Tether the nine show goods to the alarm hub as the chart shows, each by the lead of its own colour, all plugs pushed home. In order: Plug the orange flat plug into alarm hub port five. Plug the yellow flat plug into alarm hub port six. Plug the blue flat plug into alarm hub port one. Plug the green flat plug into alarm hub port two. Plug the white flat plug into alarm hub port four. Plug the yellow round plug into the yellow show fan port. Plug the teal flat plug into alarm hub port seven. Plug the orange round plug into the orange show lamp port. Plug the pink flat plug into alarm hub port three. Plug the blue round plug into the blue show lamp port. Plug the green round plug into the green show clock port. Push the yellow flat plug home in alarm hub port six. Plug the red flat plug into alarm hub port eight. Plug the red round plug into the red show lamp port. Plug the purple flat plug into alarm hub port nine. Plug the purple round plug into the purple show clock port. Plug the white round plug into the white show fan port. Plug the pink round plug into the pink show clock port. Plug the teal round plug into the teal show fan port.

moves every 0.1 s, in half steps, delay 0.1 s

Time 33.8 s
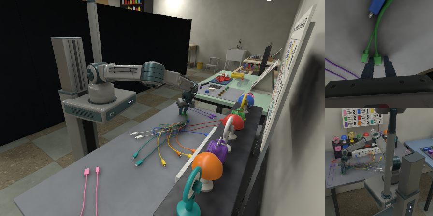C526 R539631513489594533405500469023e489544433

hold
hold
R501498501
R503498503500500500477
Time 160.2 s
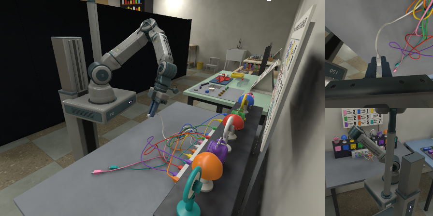C526 R489595432470593479559500419011e481500517

R551452457500422500500
R551456455500422500500
R549466448500422500500
R546476442500422500500
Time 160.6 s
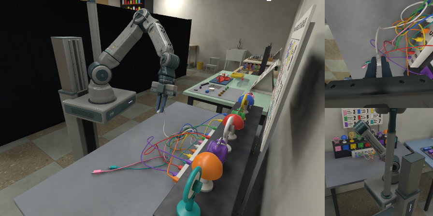C526 R501585421489593465596501471011e470487508

R543490434500420500500
R540498428501420499500
R537504425501422499500
R536506424501424499500e477486390
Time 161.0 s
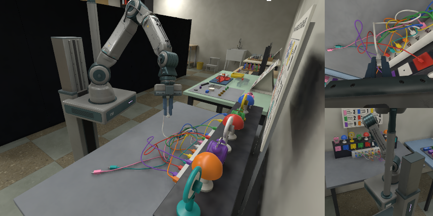C526 R510584407510593465596500528011e464479488

R537510425501424499500e484498392
R540516425501426499500
R546530428501434499500
R553546435501446499500
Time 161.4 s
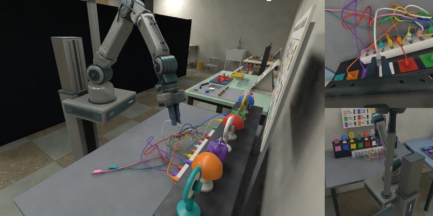C526 R517586393525593473573501568011e462480471

R558556445501466499500
R557554454501484499500
R553546464500494500500
R544536473
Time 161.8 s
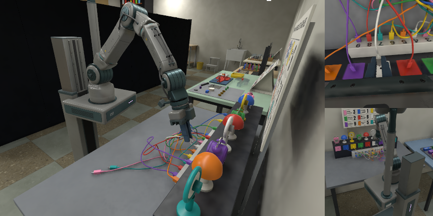C526 R530597381530593479556500583011e470492451

R526522484
hold
hold
hold
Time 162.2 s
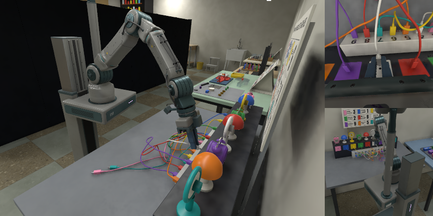C526 R534599379530593479556500583011e473496449

R510502495
R517502491499500499500
R518502487
R515502490
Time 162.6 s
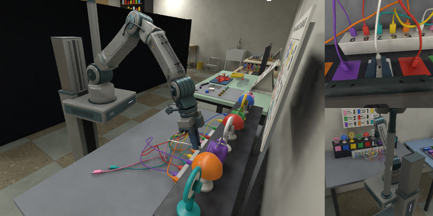C526 R536599378531593478556501583011e473497449

R518500487
R522500485
R519500485
hold
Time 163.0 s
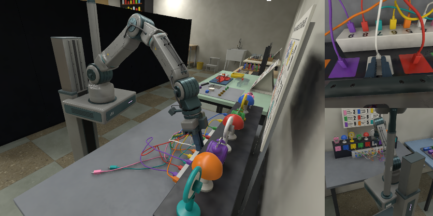C526 R539599376530593479556500583011e475500448

R504502496
R499500501
R496500502
hold
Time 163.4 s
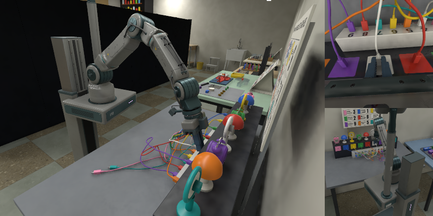C526 R539599376531593478556501583011e475499448

hold
R497500503500500500515
hold
R499500501
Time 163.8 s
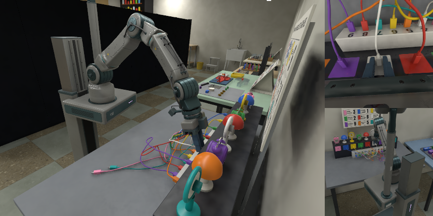C526 R538600376531593478556501583026e475499448

hold
R497498500
R483484509501504499500
R465468519501510499500
R441454527500520500500
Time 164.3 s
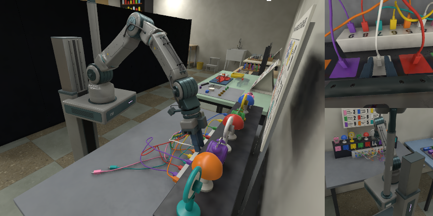C526 R537599377531593478557500582026e474498448

R422454528500532500500
R404470517500554500500
R390488503500572500500
R387498498500578503500e518492566
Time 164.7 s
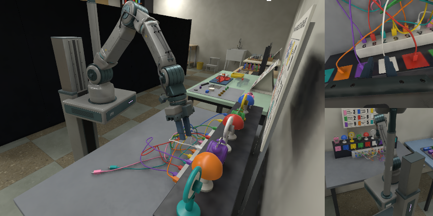C526 R521590381526592472575500566026e468487459

R382498496500580503500e527504561
R382498496499582501500
R381498498499582501500
R384504498500582500500
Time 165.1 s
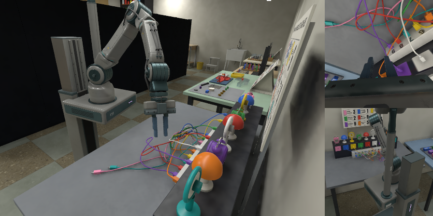C526 R494590381503593462600500508026e472487473

R385514496500582500500
R388532493500582503500
R389550492500580503500
R394568488499580501500
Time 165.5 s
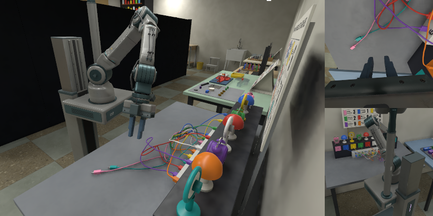C526 R471595380482593467587500451026e482496472

R396580485500580500500e552588433
R400586483500578500500
R406582483500574500500
R423566488500558500500
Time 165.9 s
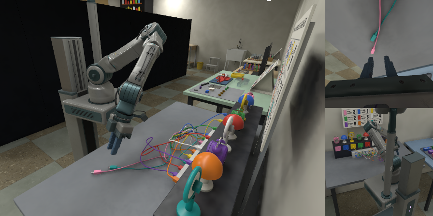C526 R452609377468593480552500415026e489510461

R446548493500542500500
R474524498500522500500
hold
R500500500
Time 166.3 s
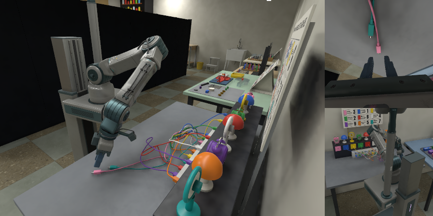C526 R440620375464593492522500402026e491521449

hold
R500502500
R499516499
R497532500500502500500
R497546500
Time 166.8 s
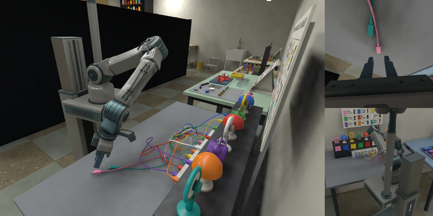C526 R440622375464593492522500402026e491523448

R499548499
R499538499
R500522500
R499510501
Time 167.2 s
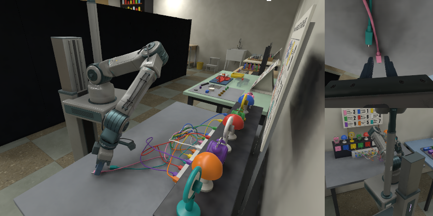C526 R439630374463593492521500402026e491527445

hold
hold
R500500500500502500474
hold
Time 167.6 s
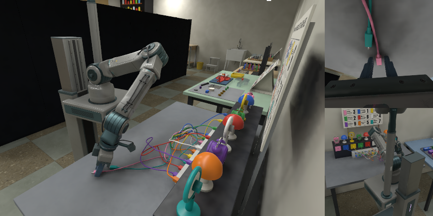C526 R439631375464593492521500402026e491527445

hold
hold
hold
hold
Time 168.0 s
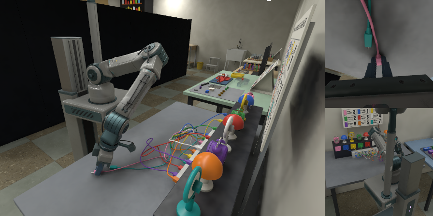C526 R439631375463593493520500402012e491527445

R506474505501486499500
R512446511501472496500
R519416518501456493500e473402546
R525402523504442493500e456382558
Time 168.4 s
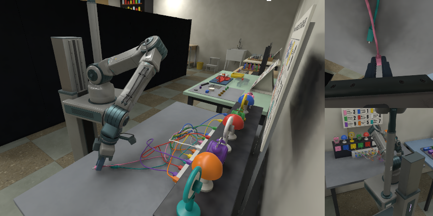C526 R441622377468594487538500408012e488515450

R533412532507430490500e438376557
R538434538508422491500e422384548
R544458544510418493500e416398536
R549472547511414494500
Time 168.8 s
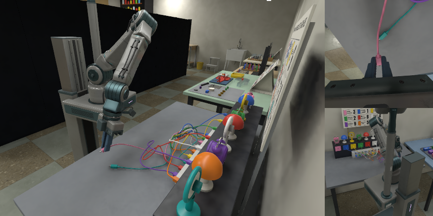C526 R449607384484596478581500441012e473491460

R550478549513414495500
R548478551513414495500
R550478552513412498500
R548478554511412500500
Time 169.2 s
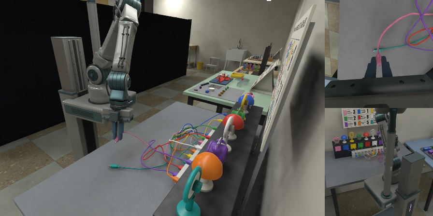C526 R458603394498598480600500492012e460480463

R550480555513414501500
R550480561513416504500
R565482577510422504500
R578484598507432504500
